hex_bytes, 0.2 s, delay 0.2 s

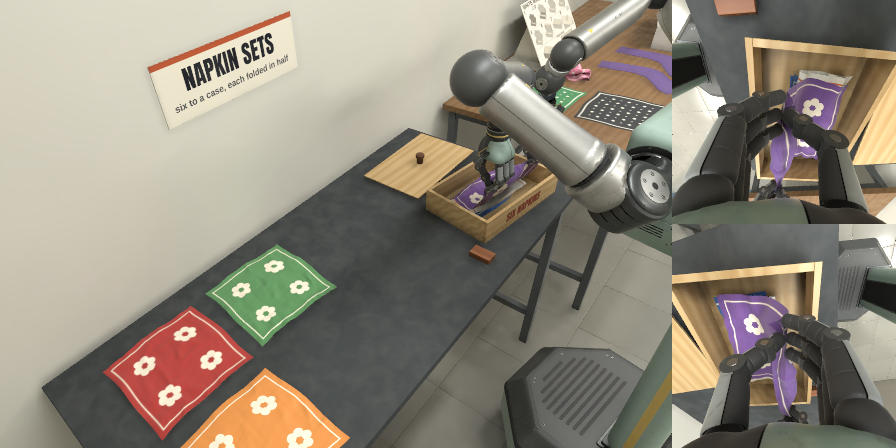R 507 793 1196, 0 100 0, 63 0 -78, 0, tips 0 -8 144, 23 7 146, 0 10 146, -23 7 146. L 357 792 1077, 0 100 1, -63 0 78, 0, tips 0 8 144, 23 -7 146, 0 -9 146, -23 -6 145. Base. Camera 934, -6 64 77, 100 9 0

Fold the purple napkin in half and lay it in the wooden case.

82178285182F803800FFF8008008008008008008008008008008008007EC87D85E7D67FD80BFFF800800800800800800800800800800800800800800800
